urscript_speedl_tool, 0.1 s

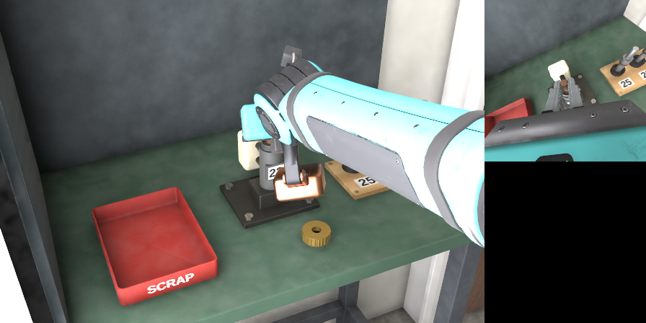R 32 487 796, -11 64 76, 99 0 14, 13. Camera 1453, -2 56 83, 100 3 0

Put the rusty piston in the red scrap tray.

speedl(in_tool([0.073, 0.000, -0.060, 0.00, 0.00, 0.00]), a=5)
rq_move(254)
